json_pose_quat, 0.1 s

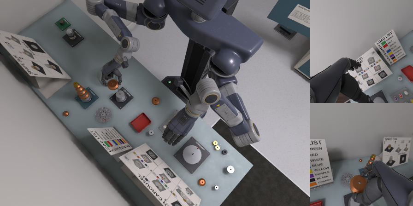R 447 -154 239, 28 33 -90, 77 -64 1, 34, tips 16 12 124, 15 78 126, 6 45 63, -10 43 56, -22 42 50. L 427 248 411, 0 0 -100, -100 0 0, 96, tips 15 12 123, 21 -106 124, 4 -106 125, -13 -107 122, -28 -104 102. Base. Camera 633 339 1300, -23 -24 -94, -71 71 0
{"right": {"position": [0.447, -0.154, 0.239], "rotation": [0.090, -0.882, -0.416, -0.201], "gripper": 0.034, "thumb": [0.016, 0.012, 0.124], "index": [0.015, 0.078, 0.126], "middle": [0.006, 0.045, 0.063], "ring": [-0.010, 0.043, 0.056], "little": [-0.022, 0.042, 0.050]}, "left": {"position": [0.427, 0.248, 0.411], "rotation": [0.001, 0.707, -0.707, -0.001], "gripper": 0.096, "thumb": [0.015, 0.012, 0.123], "index": [0.021, -0.106, 0.124], "middle": [0.004, -0.106, 0.125], "ring": [-0.013, -0.107, 0.122], "little": [-0.028, -0.104, 0.102]}, "base": [0.000, 0.000, 0.000]}

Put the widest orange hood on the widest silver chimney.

{"right": {"position": [0.432, -0.154, 0.236], "rotation": [0.092, -0.883, -0.416, -0.197], "gripper": 0.019, "thumb": [0.017, 0.031, 0.122], "index": [0.017, 0.060, 0.123], "ring": [-0.010, 0.044, 0.056]}, "left": {"rotation": [0.000, 0.707, -0.707, 0.000]}}
